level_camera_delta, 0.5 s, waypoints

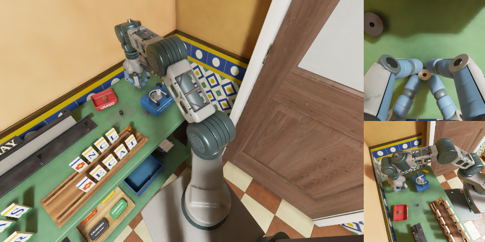R -217 609 679, 0 100 -1, -100 0 -9, 17, tips 0 -17 159, 18 0 158, 0 19 159, -18 0 158. Base. Camera 636, 0 81 59, 100 0 0

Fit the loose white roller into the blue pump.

R501487499500501500483t500513493i482500489m500480489r520500489 B500500500
